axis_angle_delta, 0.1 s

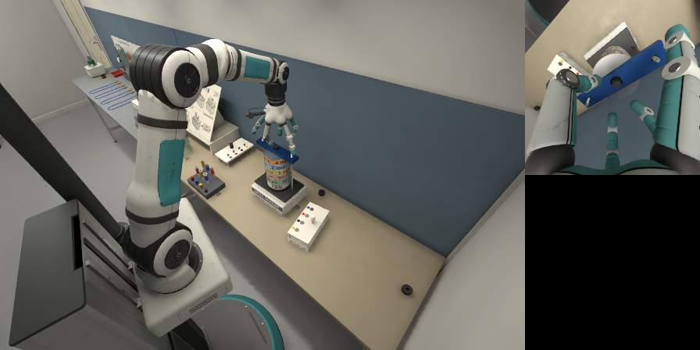R 558 253 1137, 0 0 -100, 98 22 0, 61, tips 0 -39 147, 102 -34 138, 23 31 146, -22 31 146, -101 -33 138. Base. Camera 139 -397 1696, 33 64 -69, 85 -53 -9

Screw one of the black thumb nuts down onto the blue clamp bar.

position: 0.1 0.0 0.4; rotation: -0.51 0.86 0.00 0.1; gripper: 6.3; thumb: 0.0 -0.1 0.0; index: 1.0 -0.2 -0.7; middle: 0.1 0.0 0.0; ring: 0.0 0.0 0.0; little: -0.9 -0.3 -0.6
